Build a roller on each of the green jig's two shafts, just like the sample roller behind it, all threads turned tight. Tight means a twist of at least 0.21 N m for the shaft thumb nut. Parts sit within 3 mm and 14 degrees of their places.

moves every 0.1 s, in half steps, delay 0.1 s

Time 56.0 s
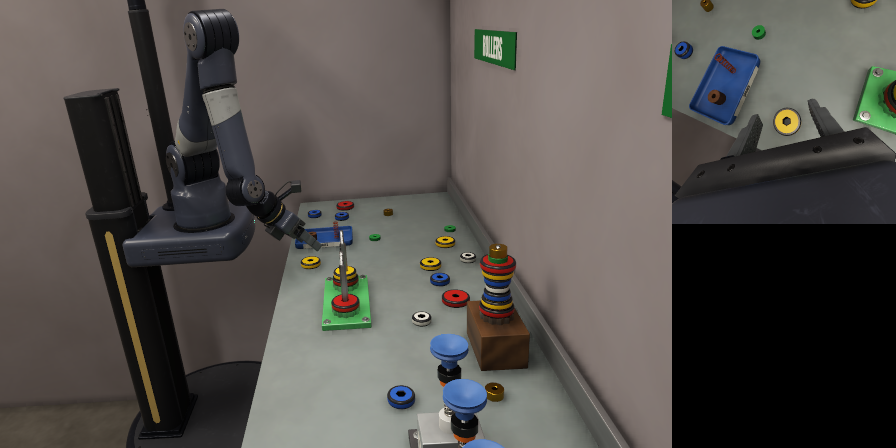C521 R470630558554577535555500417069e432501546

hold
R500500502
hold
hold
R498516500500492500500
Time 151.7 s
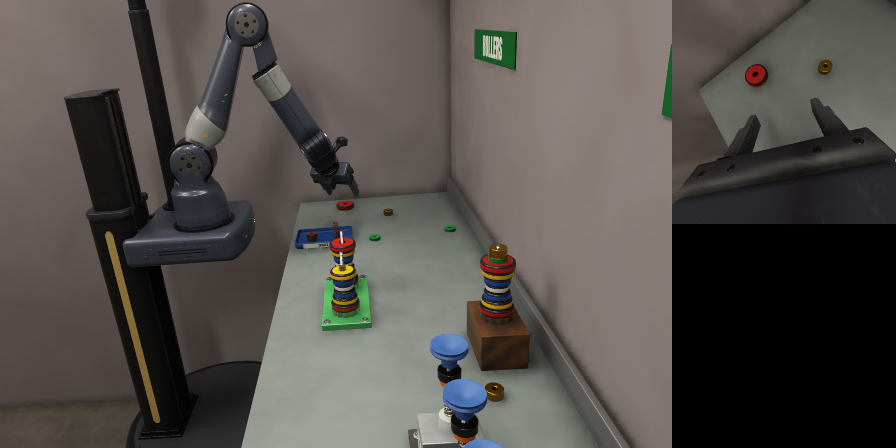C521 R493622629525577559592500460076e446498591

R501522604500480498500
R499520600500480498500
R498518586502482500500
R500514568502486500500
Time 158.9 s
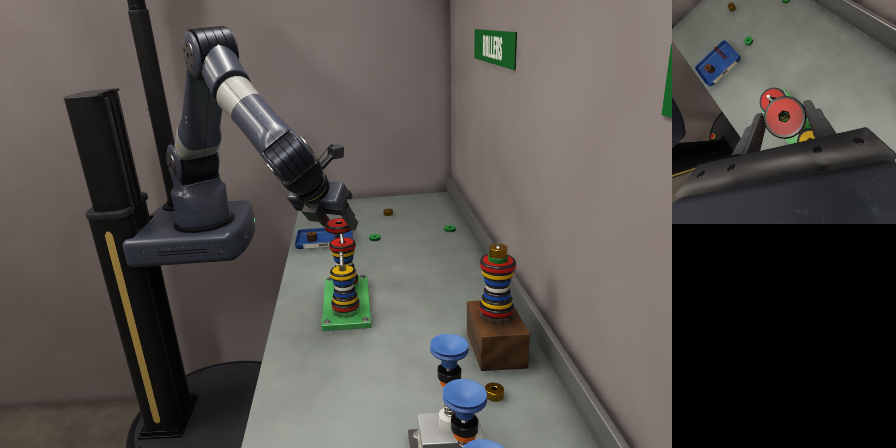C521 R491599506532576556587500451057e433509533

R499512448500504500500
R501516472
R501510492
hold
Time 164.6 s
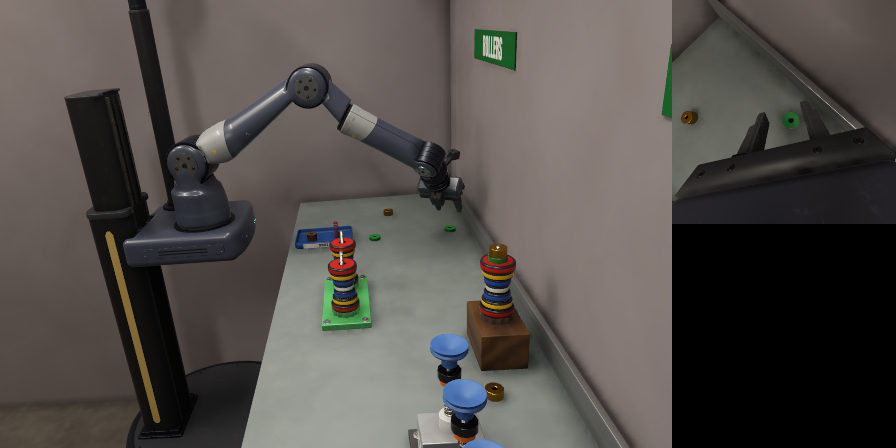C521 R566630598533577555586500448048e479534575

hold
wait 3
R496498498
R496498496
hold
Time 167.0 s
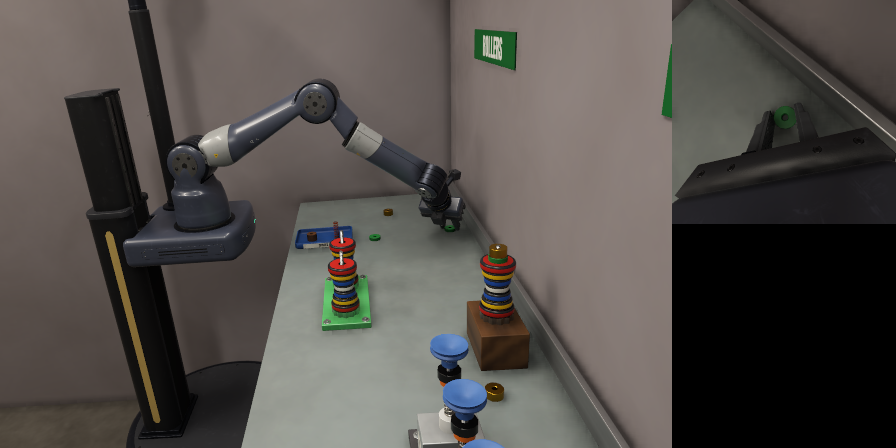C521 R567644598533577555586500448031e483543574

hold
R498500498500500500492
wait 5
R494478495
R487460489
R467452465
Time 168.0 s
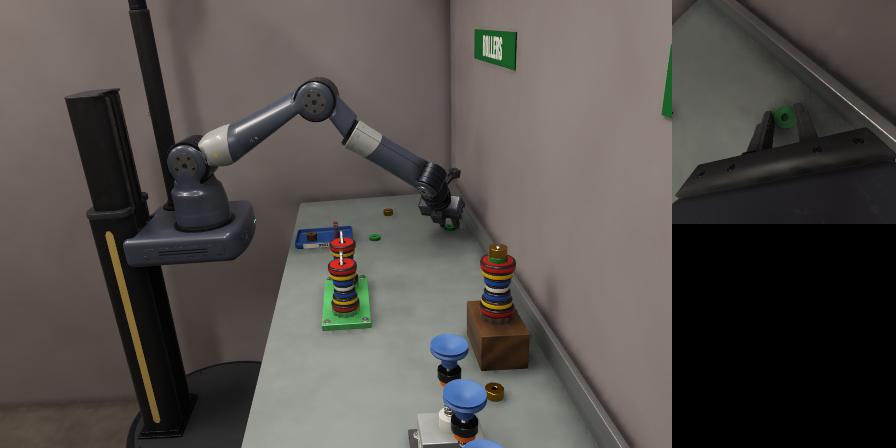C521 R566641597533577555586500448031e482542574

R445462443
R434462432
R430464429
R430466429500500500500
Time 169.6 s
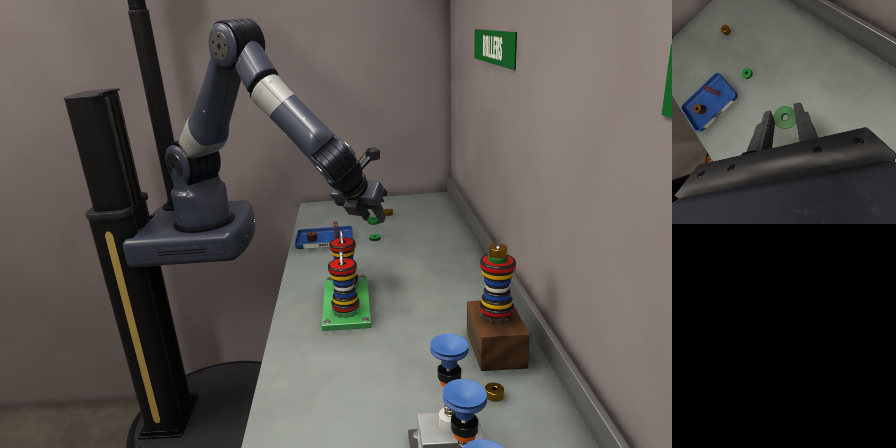C521 R509609538534576555585500448031e444506548

R432466432
R439470438
R450474449
R465488465
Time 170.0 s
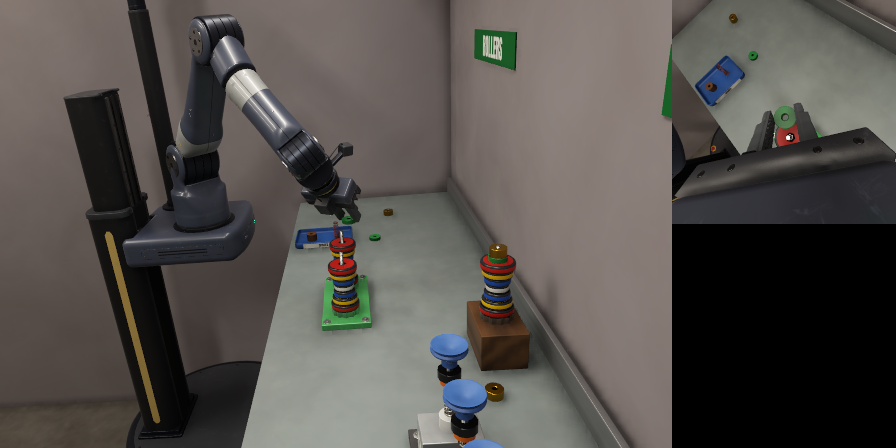C521 R495602524534576555585500448031e434503543

R480504482
R491506493
hold
hold
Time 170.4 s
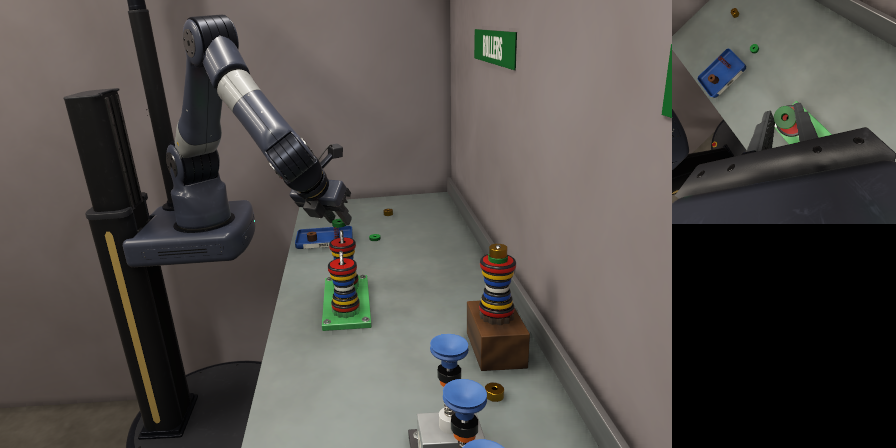C521 R491602520534576555586500448031e432504541

hold
hold
R500500502
R502500502
R502500502
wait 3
R500504500
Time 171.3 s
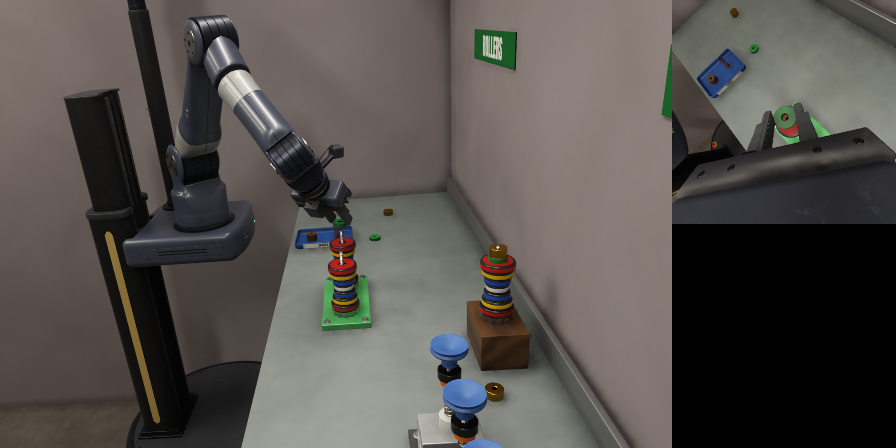C521 R491602520534576555586500448031e432504541

R498508500
R498510500
R498510502
R500510502
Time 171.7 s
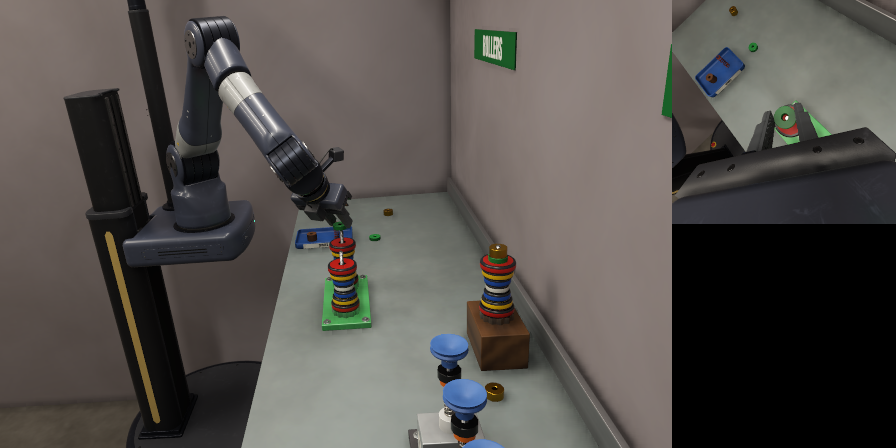C521 R491604520534576555586500448031e433504540

R500510500
R500512500
R498512500
R498510502
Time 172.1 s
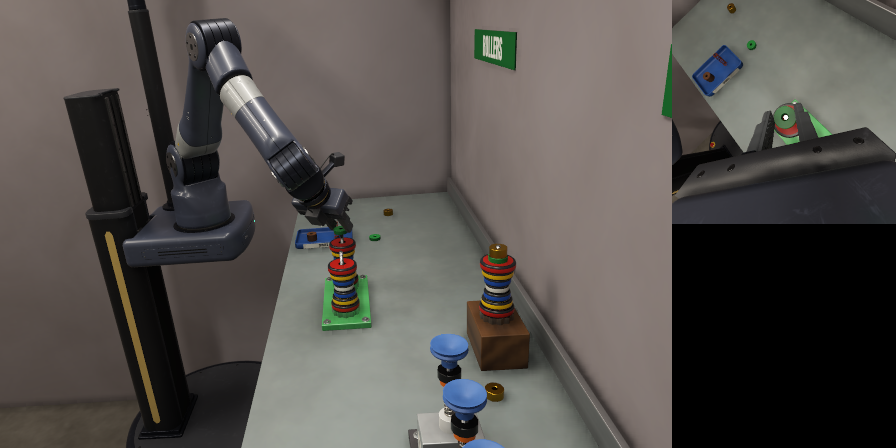C521 R491607520534576555586500448031e433505539

R498510502
R498510502
R498510502
R498510502
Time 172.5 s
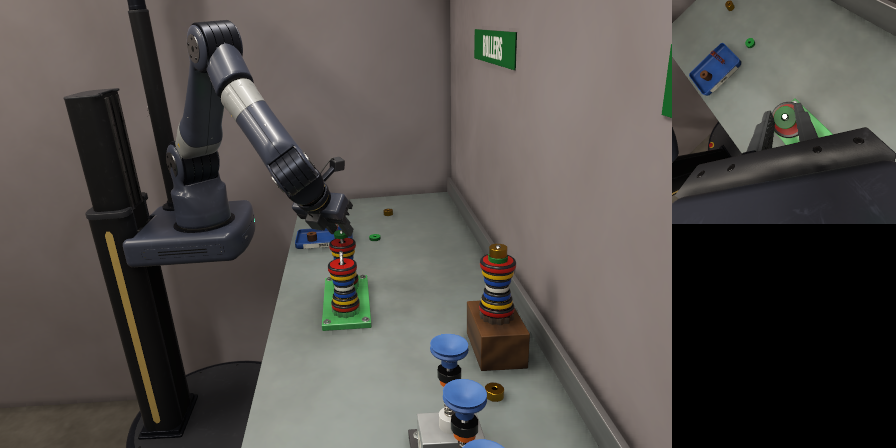C521 R491609520534576555586500448031e434506538

R498512502
R498512500
R498510500
R500506502
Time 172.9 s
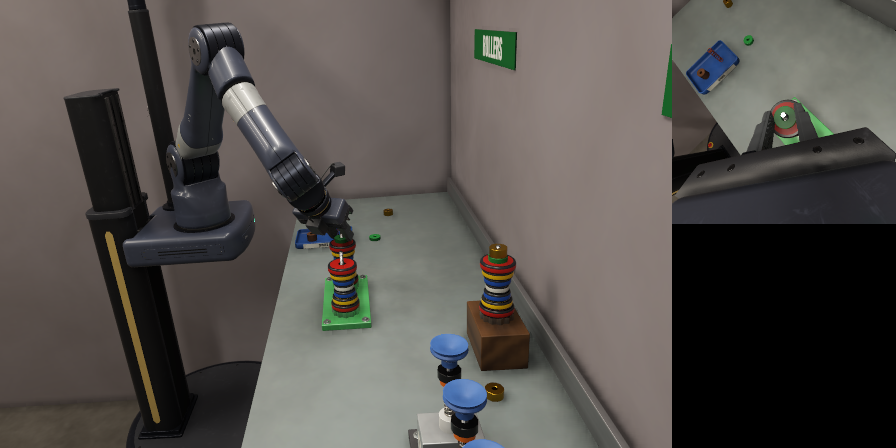C521 R491611520534576555585500448031e435508537

hold
hold
R498498500500500500513
hold
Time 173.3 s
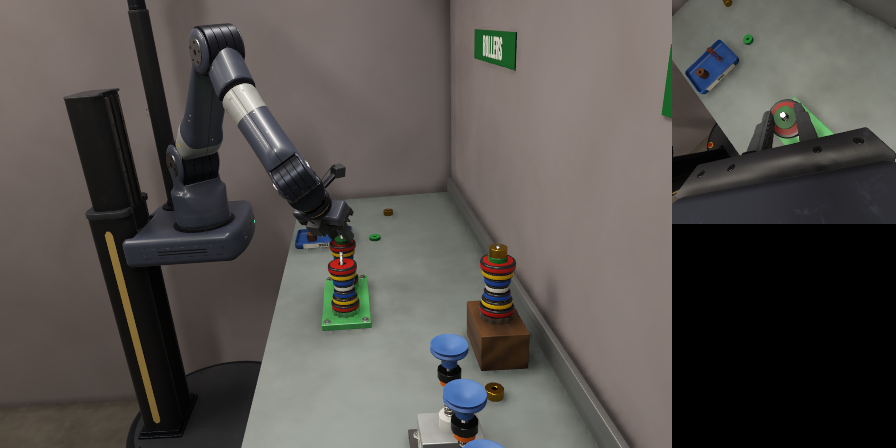C521 R491612520534576555586500448031e435508537

hold
hold
hold
R500500502
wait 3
R500474502
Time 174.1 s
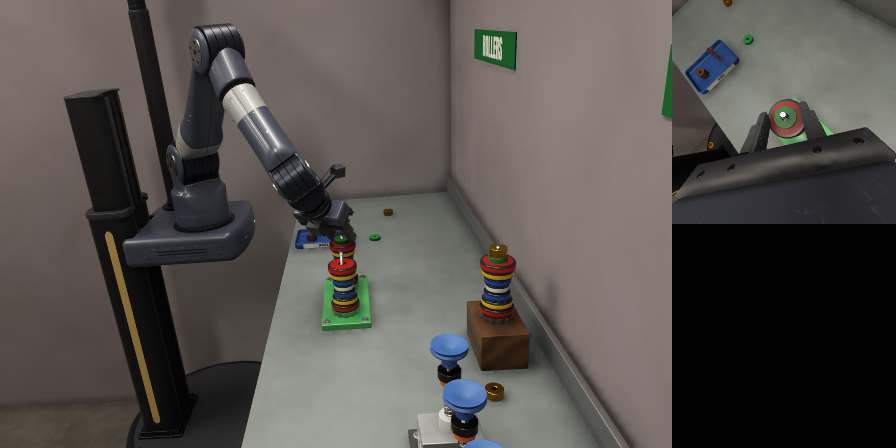C521 R491612520534576555586500448044e435508537

R501452510498498500500
R509456539498492500500
R518476570500486500500
R524504590502482500500
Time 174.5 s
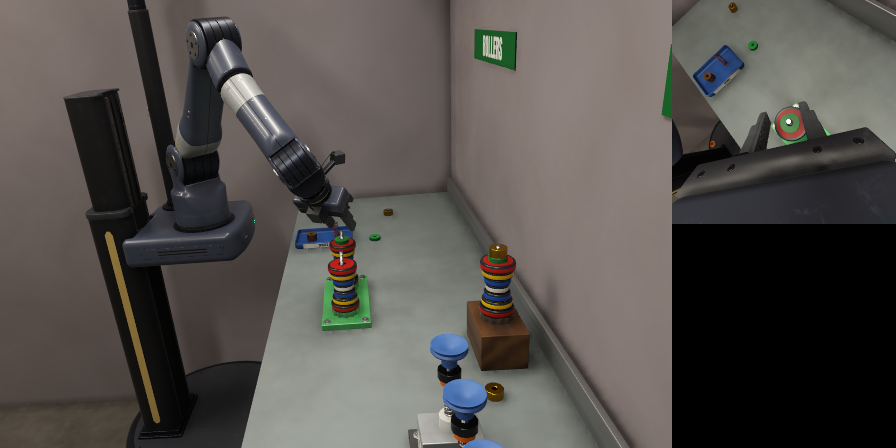C521 R492605524532577555587499450044e434504541

R525528599500480500504
R525538599500480500500
R527540601500480500500
R527540599500482500500
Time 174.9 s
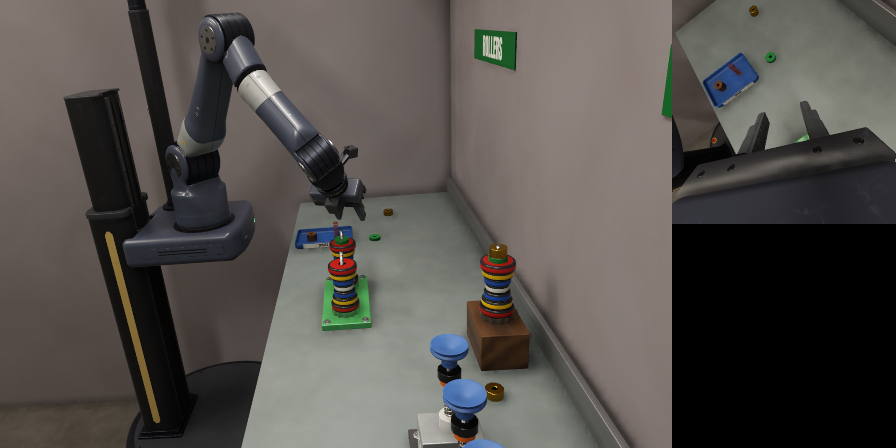C521 R498609544523577560593500464048e440503549

R525538597500482500500
R525538599502480500500
R525538599502480500500
R525538597500480498500
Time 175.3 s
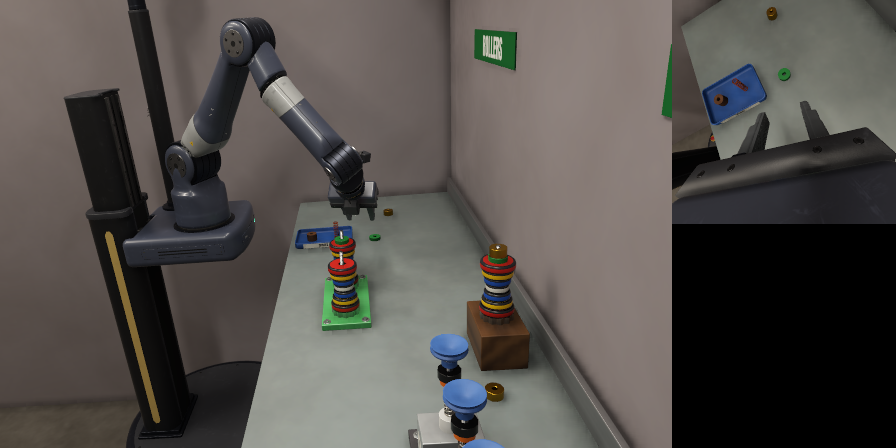C521 R504618566514577563597501478048e450507556

R524536592500482498500
R521534582500484500500
R516526566500486500500
R510516545500492498500
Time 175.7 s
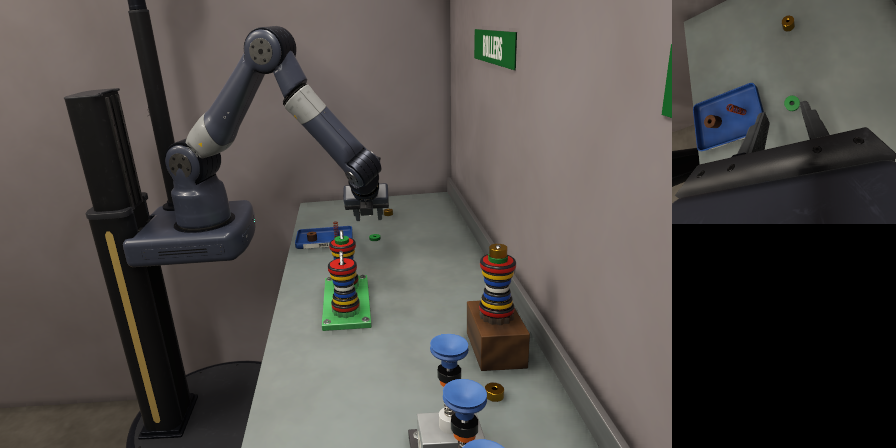C521 R510627586505577564600500492048e460512565

R505510529500496498500
R503504514
R501500506500498500500
hold
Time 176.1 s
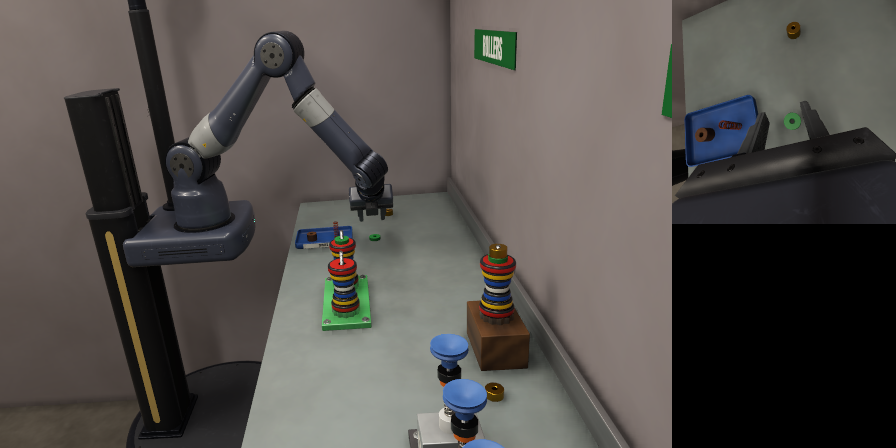C521 R511630593502577564600500496048e464514569

R498500500
hold
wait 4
R496498498
hold
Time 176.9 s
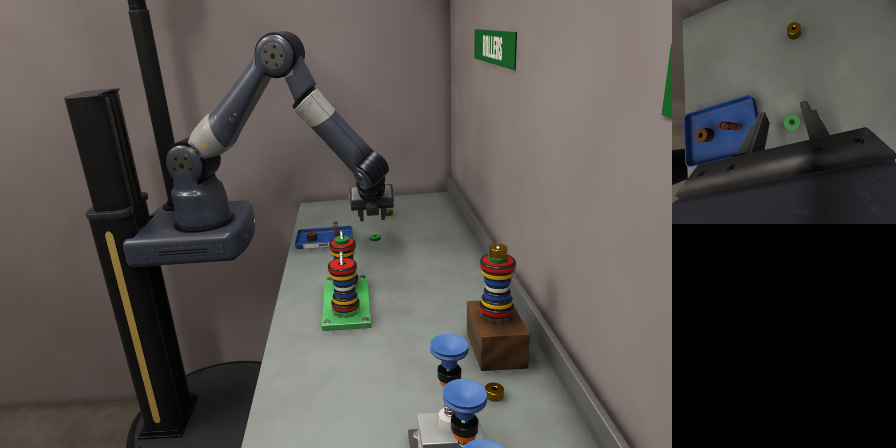C521 R512630594502577564600500497048e464515569

hold
hold
R502520498
R504542498
R502548498
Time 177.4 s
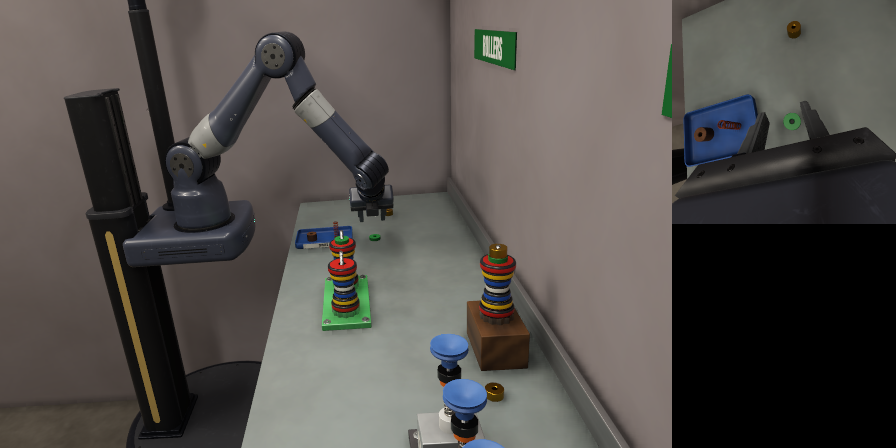C521 R512632593502577564600500497048e465516568

R500544498
R500536498
R500528498500500500477
R498514500
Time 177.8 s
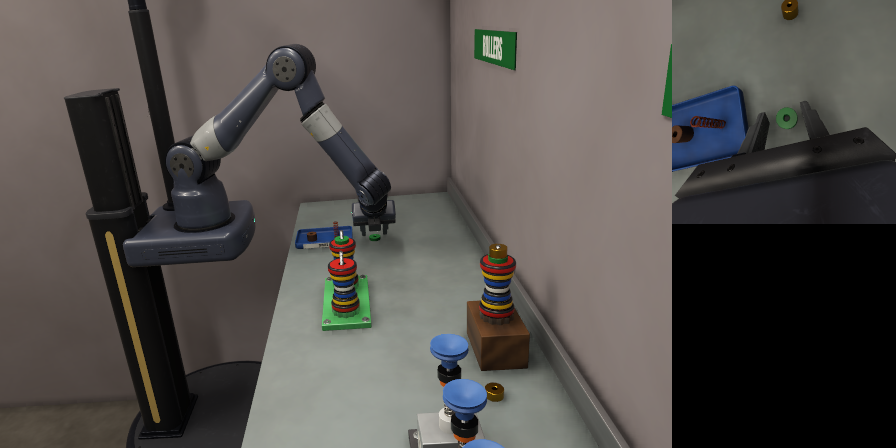C521 R512642593502577564600500497048e470523567

R498504500
hold
R498500500
hold
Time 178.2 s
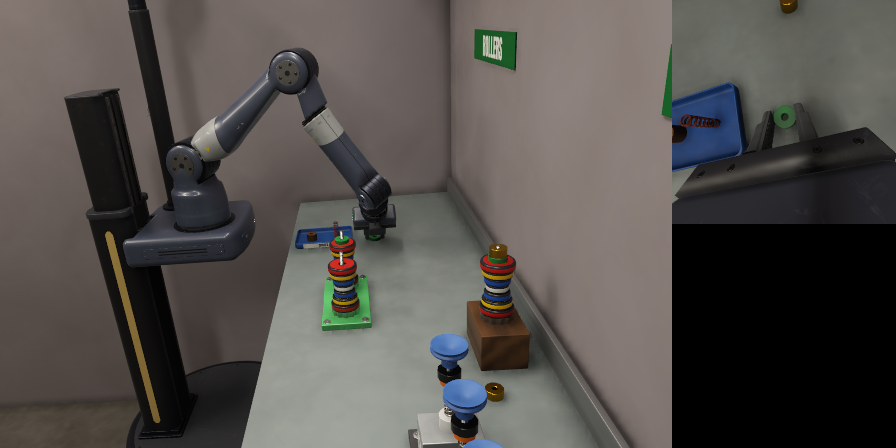C521 R512644593502577564600500497031e471524566

R498500500500500500493
R498496500500500500504
R496476496
R495454488500502498500
R491440463500506500500
R485432438500510500500
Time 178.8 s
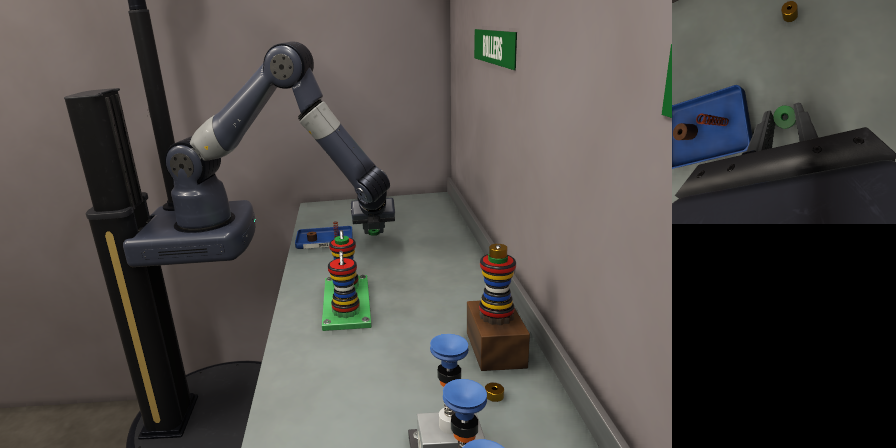C521 R512637591503577564600500496031e468521566

R483430426500512500500
R481428422500514500500
R483428424500512500500
R483428424500512500500
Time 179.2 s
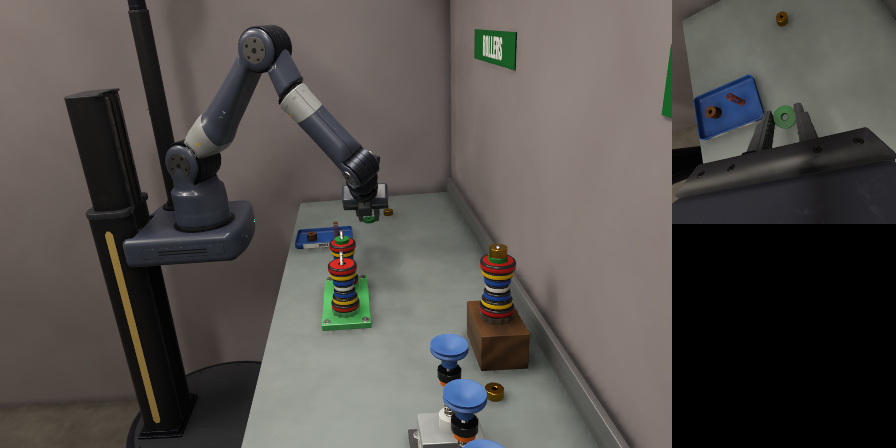C521 R508622575509577563599500486031e457511560

R483430422500512500500
R481432418500514500500
R480438414500514500500
R480444412500514502500
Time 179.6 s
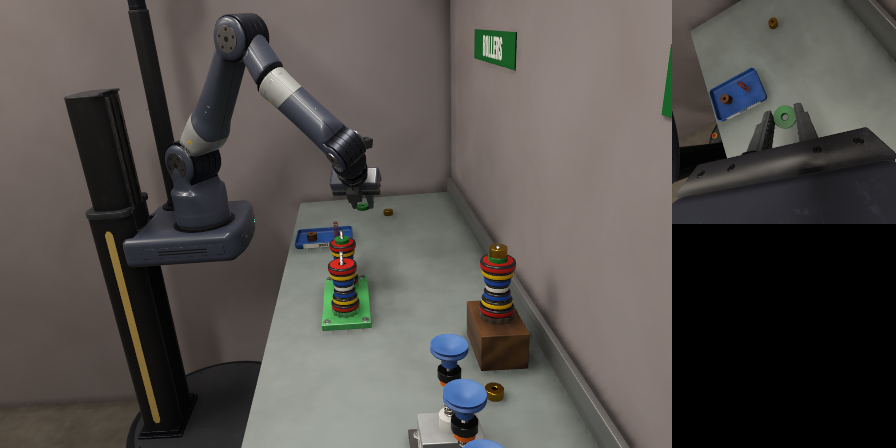C521 R505608560515577562597500478031e445504556

R480452406500514502500
R478462404500514500500
R479474402500512500500
R479484400500512500500
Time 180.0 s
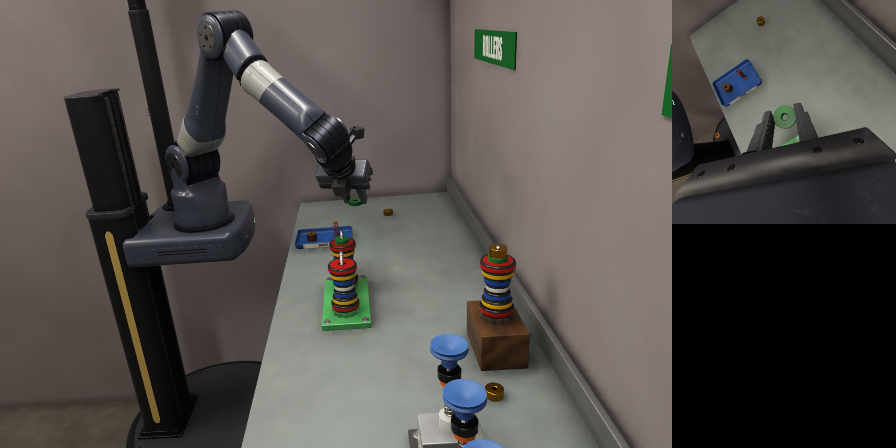C521 R500597536522577560594500466031e438502549

R477496398500514500500
R477506398500514500500
R477512398500514500500
R479516400498512500500
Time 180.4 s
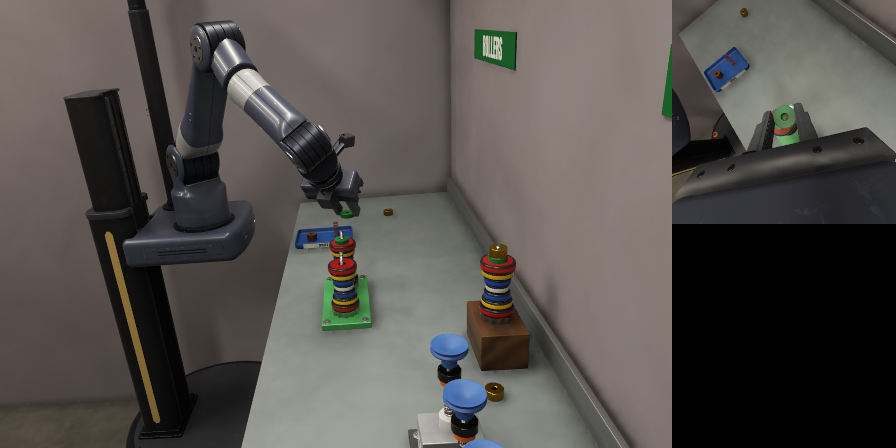C521 R495597513528576558590500457031e435507539

R480516410498512500500
R483514424500510500500
R489516449500508500500
R494516475
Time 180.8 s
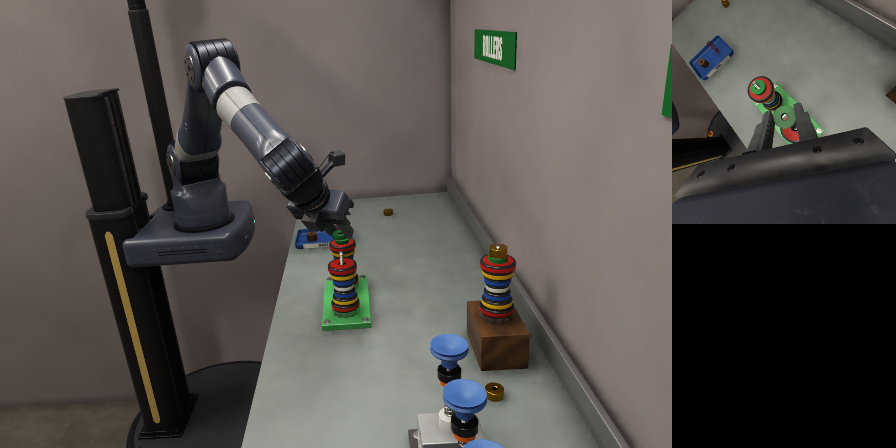C521 R491600495532576556586500449031e434515527

R499510492498502500500
hold
hold
hold
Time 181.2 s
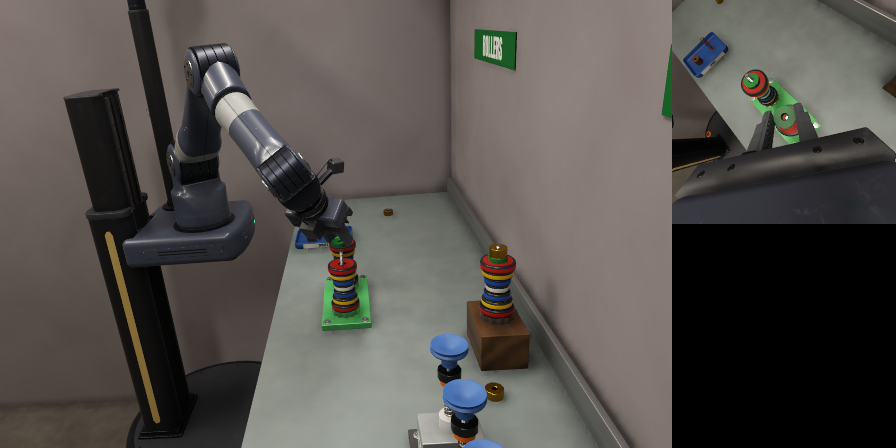C521 R491602492533577555586500448031e434517525

hold
hold
R500498504
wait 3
R500502502
R498506500
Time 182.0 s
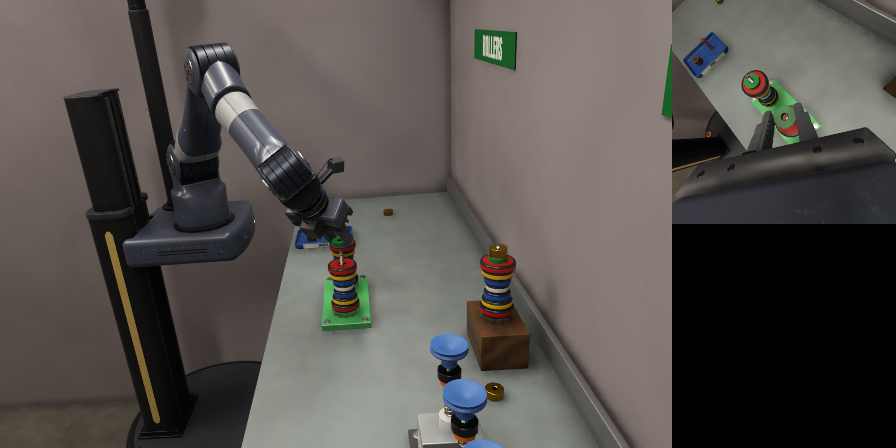C521 R491602493533577555586500448031e434517525

R498508500
R498510500
R500510502
R500510502
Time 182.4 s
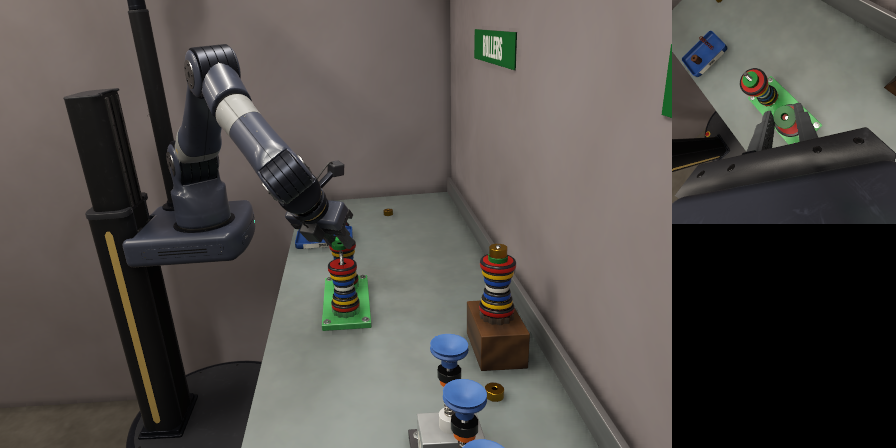C521 R491604493533577555586500448031e434518525

R500510502
R498510502
R498510502
R498510500
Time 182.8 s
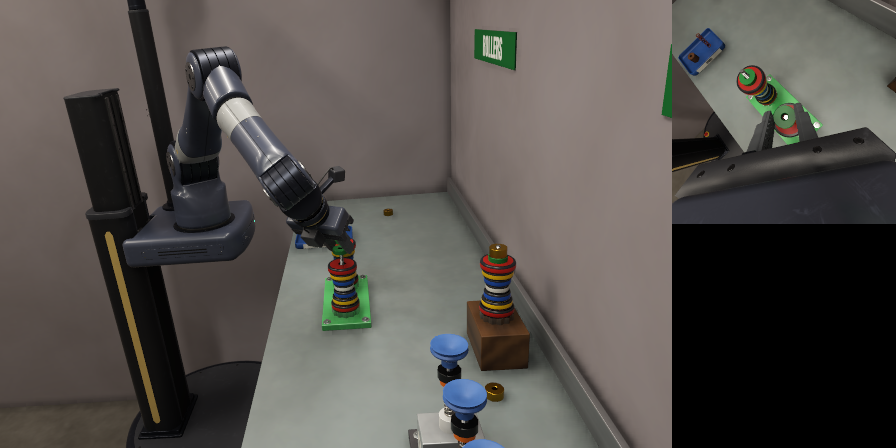C521 R491607493533577555586500448031e434519524

R498510502
R500510502
R500510502
R498510502
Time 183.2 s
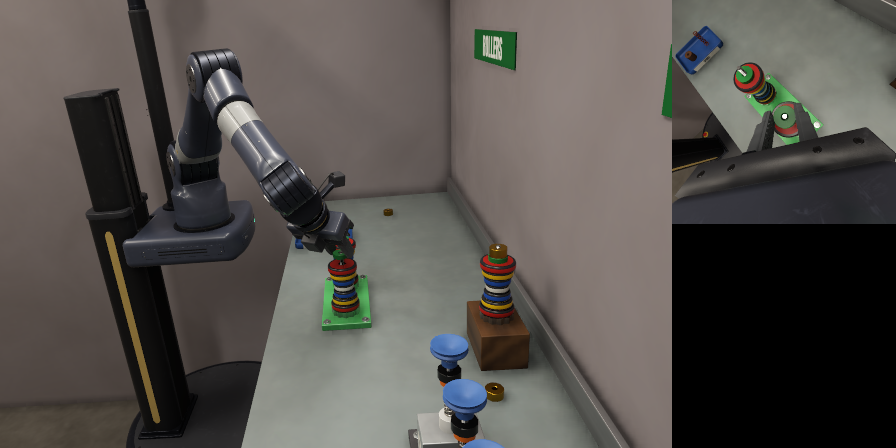C521 R491609493533577555585500448031e435520523

R498510500
R498510500
R500508502
hold
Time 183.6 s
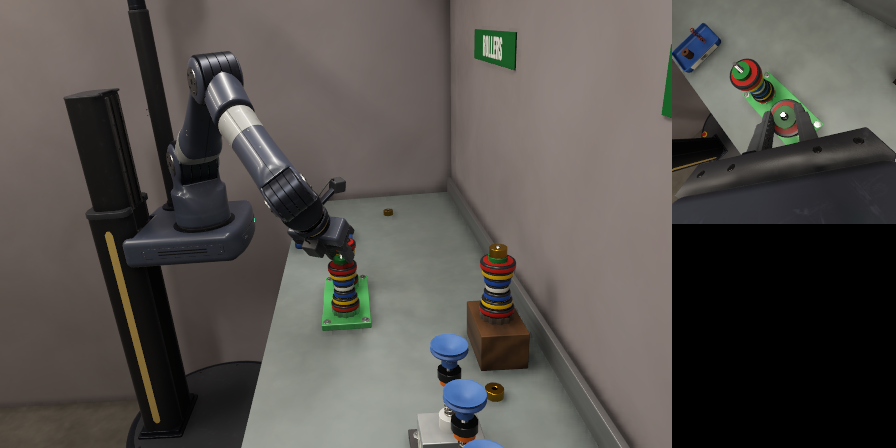C521 R491612493533577555586500448031e435521522

hold
hold
R498498502500500500513
hold
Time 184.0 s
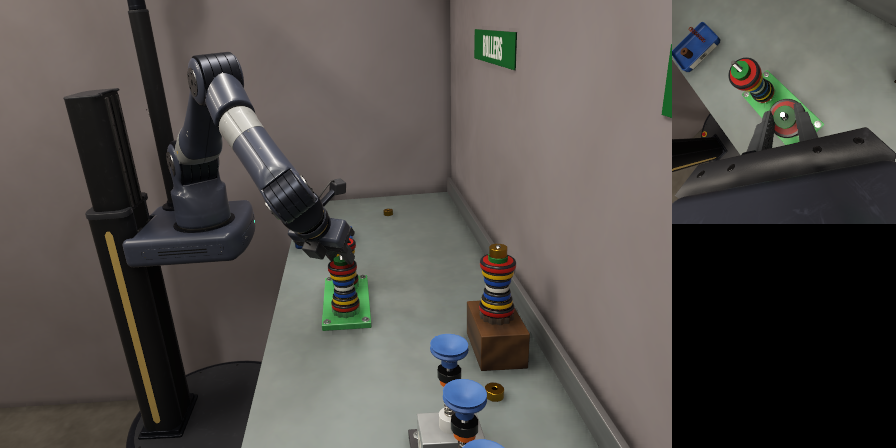C521 R491612493533577555586500448031e435521522

R500498500
hold
hold
hold
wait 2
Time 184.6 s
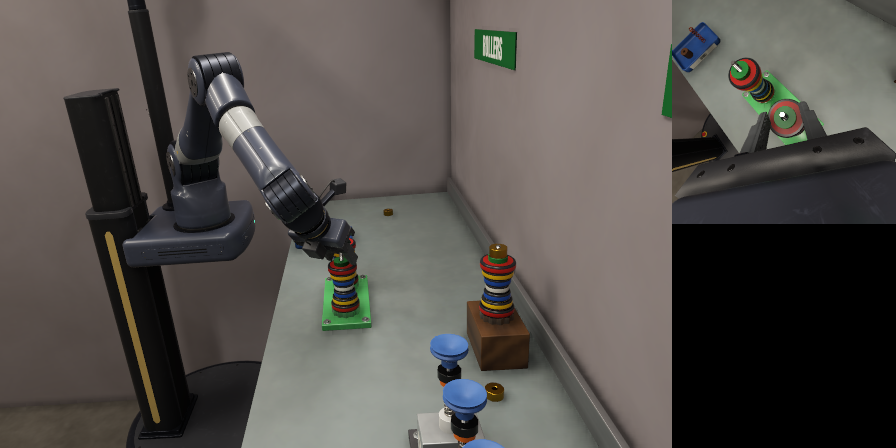C521 R491612493533577555586500448044e435521522

R498474504498496500500
R497448508496490502500
R500430522494480503500
R502430540492472503500
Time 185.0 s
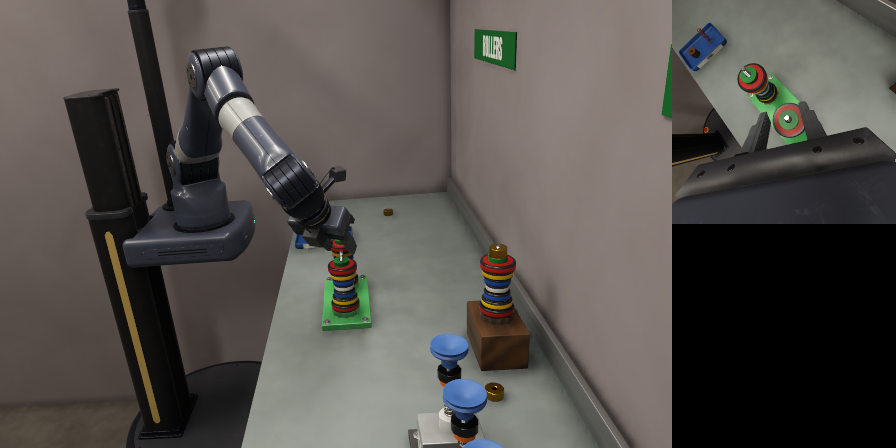C521 R491605494529578555588500453044e435519524

R508450563490468503500
R513480583488466505503
R518506596488466505500
R519520600488466503500
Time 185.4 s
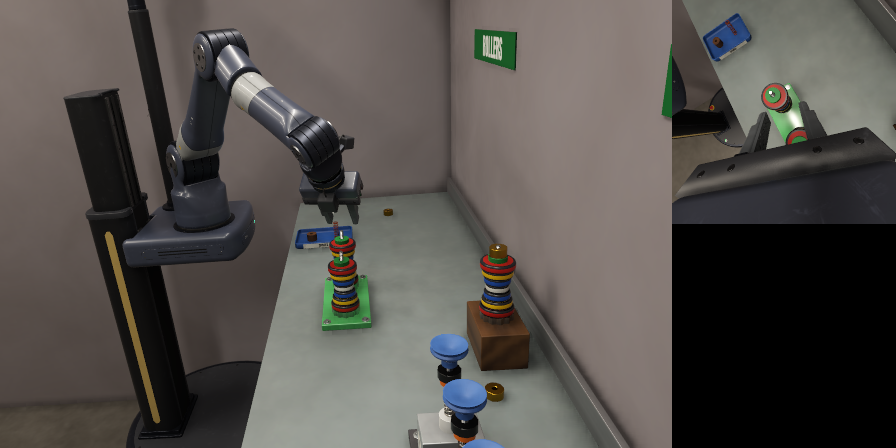C521 R493597508514583553597500476047e437511535

R519526600488464501500
R519526600488464501500
R521526600488466501500
R521526600488466499500
